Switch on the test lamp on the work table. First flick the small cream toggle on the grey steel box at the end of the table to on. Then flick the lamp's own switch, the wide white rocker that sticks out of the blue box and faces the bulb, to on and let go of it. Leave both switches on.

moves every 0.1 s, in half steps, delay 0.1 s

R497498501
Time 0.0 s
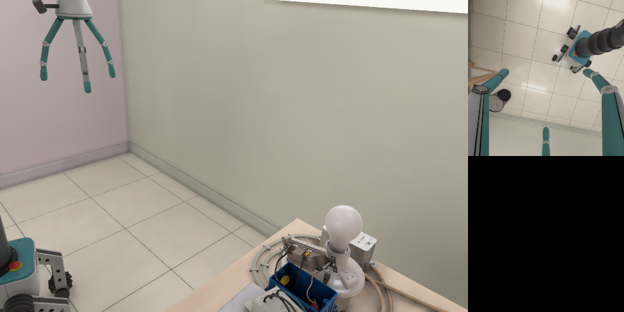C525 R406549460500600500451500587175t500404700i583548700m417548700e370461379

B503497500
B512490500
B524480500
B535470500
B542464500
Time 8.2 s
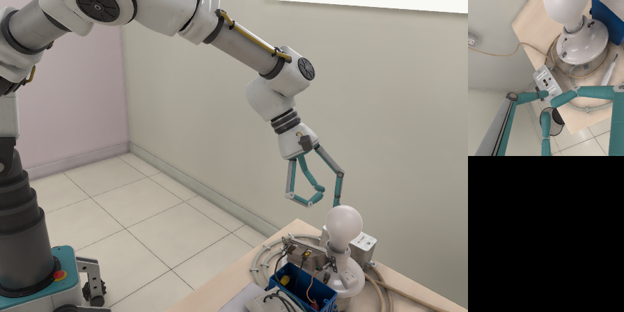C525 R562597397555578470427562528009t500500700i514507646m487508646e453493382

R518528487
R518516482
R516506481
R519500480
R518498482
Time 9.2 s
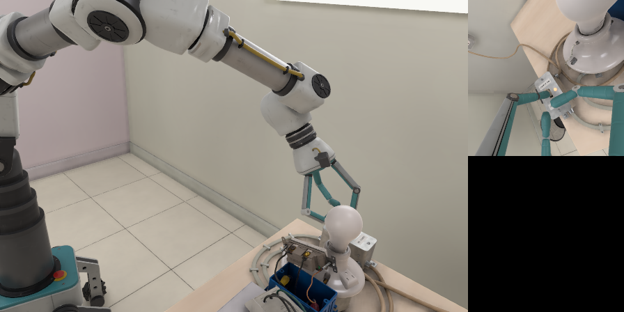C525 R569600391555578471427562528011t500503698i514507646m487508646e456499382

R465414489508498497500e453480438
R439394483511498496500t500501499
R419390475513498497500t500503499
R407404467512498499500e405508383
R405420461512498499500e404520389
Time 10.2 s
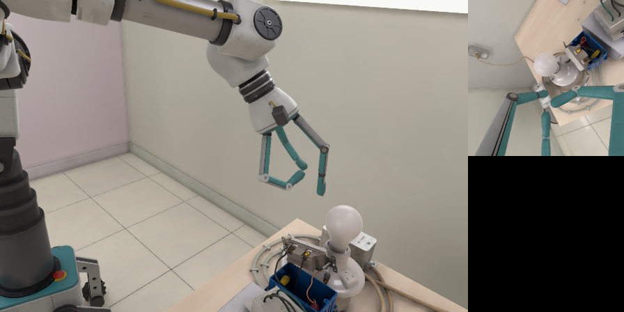C525 R542571377559579484428560534009t500500700i514507646m487508646e423492351

R443486422509500500500
R462494443
R480496468503500499500
hold
hold
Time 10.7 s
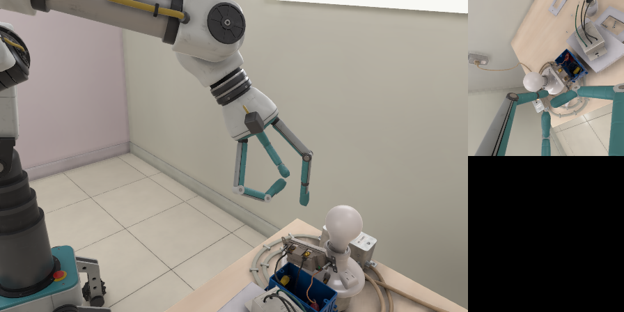C525 R533569364559580489428559537009t500500700i514507646m487508646e407489344

hold
hold
R504502491
R513508482
R530520463
R543530455
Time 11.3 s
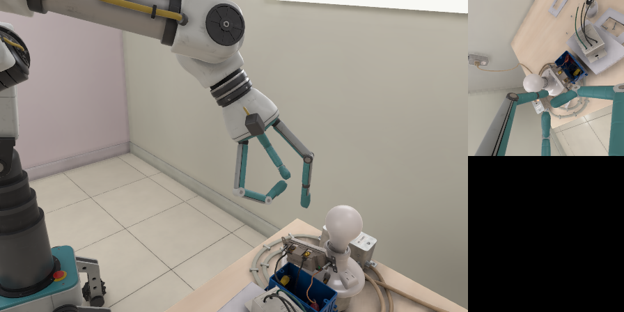C525 R534570362559580489428559537009t500500700i514507646m487508646e408491343

R547542452
R539548462
R525548477
R513544491
R504536500
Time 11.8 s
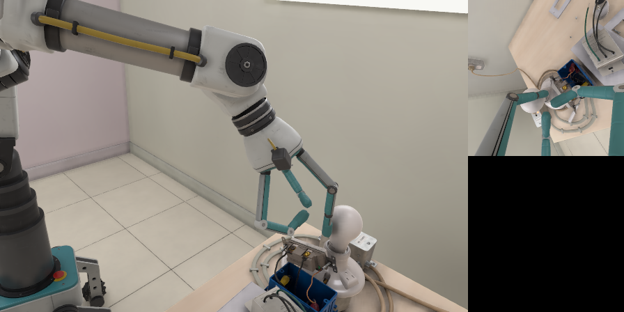C525 R542579354559580489428558537009t500500700i514507646m487508646e414500342

R499528502
R494518499499502502500
R489510495
R487504494
R488500492500500500500
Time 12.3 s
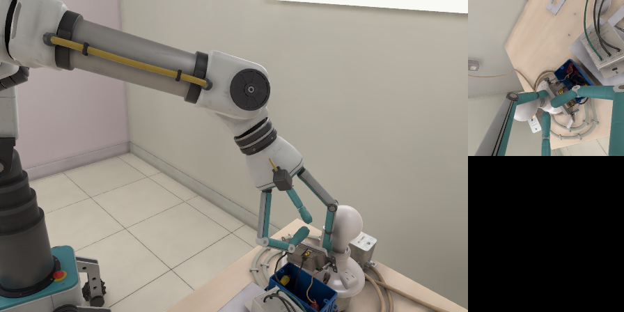C525 R542585354558580488428558537009t500500700i514507646m487508646e415501342

R494498499
R500494504
R504490509t500501499
R506484510
R503470508
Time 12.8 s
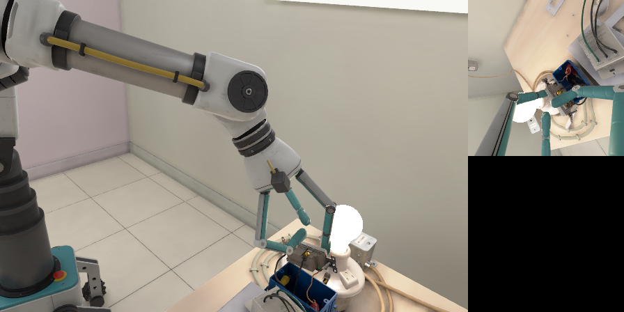C525 R542584354558580488428558537009t500500700i514507646m487508646e415501342

R498454504
R489428499
R483404498
R471386508
R461378520
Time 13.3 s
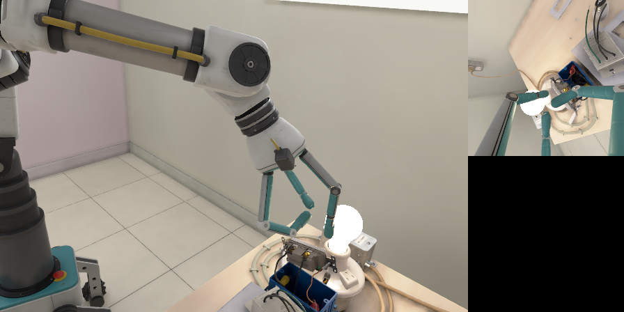C525 R542575354558580488428558537009t500501699i514507646m487508646e413498342

R451386531
R449400535
R455426531
R468450524
R479472514
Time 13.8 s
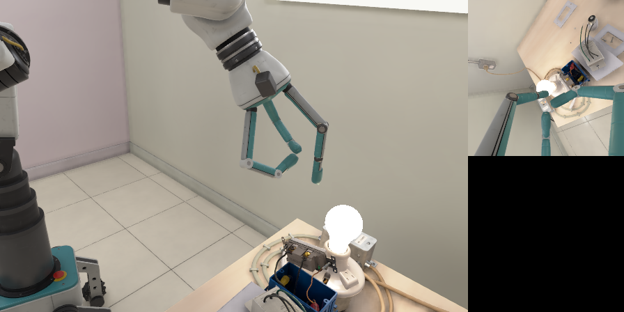C525 R533553360559580488428558537009t500501699i514507646m487508646e403486344

hold
hold
hold
Rt500499501m500500501
Rt500485505i505504515m494503515
Rt500455508i524515540m475514540
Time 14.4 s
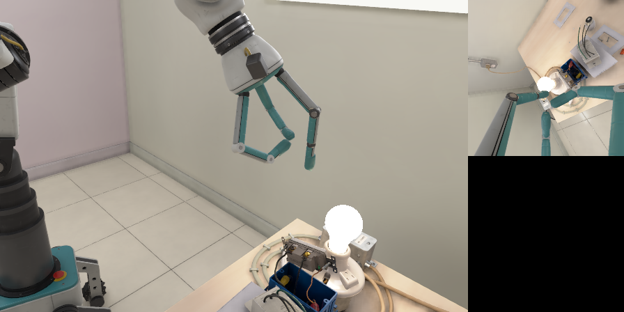C525 R532551361558580488428558537010t500499700i514508647m486508647e403485344

Rt500430504i551530549m449530549
Rt500431496i559534532m442534532
Rt500455492i538522510
Rt500478494i514508500
Ri504502499m496502499
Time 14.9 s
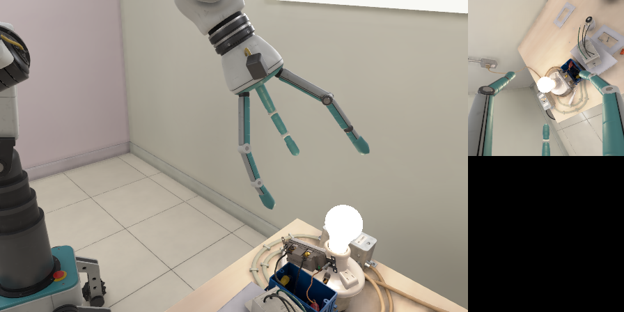C525 R532551361558580488428558537169t500411702i580546700m420546700e403485344

hold
hold
hold
hold
hold
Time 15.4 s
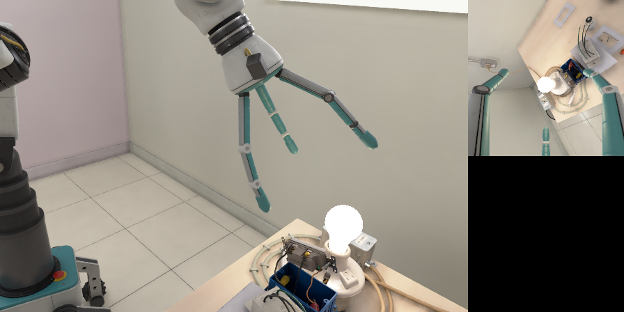C525 R532551361558580488428558537175t500404700i584548699m417548699e403485344

hold
hold
hold
hold
hold
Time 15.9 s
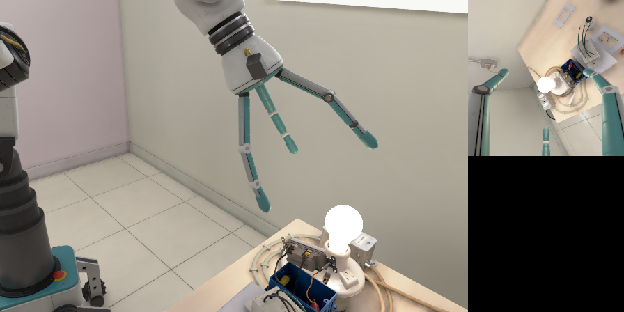C525 R532551361558580488428558537175t500404700i584548699m417548699e403485344

done
